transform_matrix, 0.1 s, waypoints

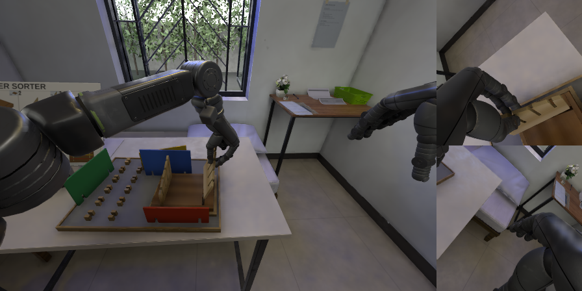R 426 -335 276, 0 0 -100, 100 0 0, 96, tips 15 -12 123, 21 106 124, 4 106 125, -13 107 122, -28 104 102. L 593 -60 141, 8 33 -94, -4 94 33, 1, tips 15 -37 124, 24 -53 126, 6 -54 125, -10 -43 56, -22 -42 51. Base. Camera 224 -14 432, 83 -12 -54, -12 -99 3
right matrix: 0.001 1.000 -0.002 0.426 1.000 -0.001 0.001 -0.335 0.001 -0.002 -1.000 0.276; gripper: 0.096; thumb: 0.015 -0.012 0.123; index: 0.021 0.106 0.124; middle: 0.004 0.106 0.125; ring: -0.013 0.107 0.122; little: -0.028 0.104 0.102
left matrix: -0.996 -0.035 0.081 0.593 -0.007 0.945 0.328 -0.060 -0.088 0.326 -0.941 0.141; gripper: 0.001; thumb: 0.015 -0.037 0.124; index: 0.024 -0.053 0.126; middle: 0.006 -0.054 0.125; ring: -0.010 -0.043 0.056; little: -0.022 -0.042 0.051
base: 0.000 0.000 0.000

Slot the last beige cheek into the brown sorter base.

right matrix: 0.001 1.000 -0.001 0.425 1.000 -0.001 0.001 -0.335 0.001 -0.001 -1.000 0.277
left matrix: -0.995 -0.002 0.100 0.593 0.032 0.943 0.332 -0.060 -0.095 0.333 -0.938 0.130; gripper: 0.000; thumb: 0.017 -0.053 0.118; index: 0.022 -0.044 0.122; middle: 0.005 -0.047 0.121; ring: -0.010 -0.044 0.056; little: -0.021 -0.041 0.051
